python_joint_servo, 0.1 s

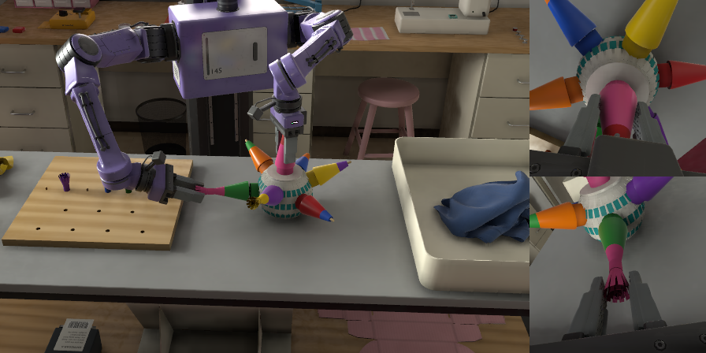R joints 114 47 29 80 40 -71 90, 566 -215 71, 10 91 -40, 97 -18 -17, 28. L joints 110 0 69 48 85 107 -76, 603 1 167, 0 0 -100, 100 6 0, 40. Torso joints 627. Base. Camera 1866 -440 940, -81 25 -53, 29 96 0
right.servo_j([1.986, 0.814, 0.506, 1.391, 0.697, -1.237, 1.575])
right.gripper.move(0.028)
left.servo_j([1.917, -0.007, 1.199, 0.838, 1.479, 1.868, -1.329])
left.gripper.move(0.040)
torso.move(0.627)
base.move(0.000, 0.000, 0.000)

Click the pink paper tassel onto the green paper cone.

right.servo_j([1.973, 0.792, 0.518, 1.390, 0.704, -1.216, 1.567])
right.gripper.move(0.023)
left.servo_j([1.905, -0.010, 1.196, 0.836, 1.479, 1.860, -1.328])
left.gripper.move(0.035)
